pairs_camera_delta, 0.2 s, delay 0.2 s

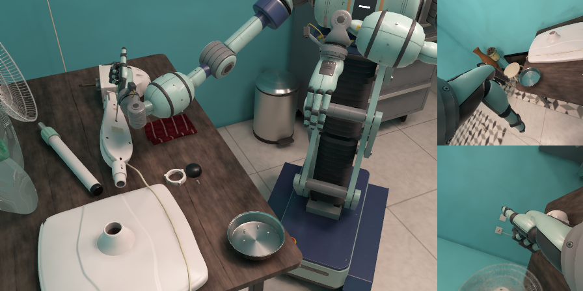R -357 -249 1412, -87 -49 11, 39 -53 75, 0, tips 69 93 80, 22 40 61, 5 38 58, -12 35 53. L 244 -89 1174, 0 77 64, 37 -59 71, 96, tips 15 12 123, 21 -106 124, 4 -106 125, -13 -107 122. Camera 982, 0 -77 -64

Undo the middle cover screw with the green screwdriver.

R: position x=+0 y=+12 z=-10 rotation rx=+3.2 ry=-10.5 rz=-6.4 thumb thumb_x=-5 thumb_y=+3 thumb_z=+0 index index_x=+0 index_y=+4 index_z=-4 middle middle_x=+0 middle_y=+5 middle_z=-6 ring ring_x=+0 ring_y=+4 ring_z=-5 | L: position x=-2 y=+1 z=+0 rotation rx=+0.0 ry=+0.1 rz=-0.1
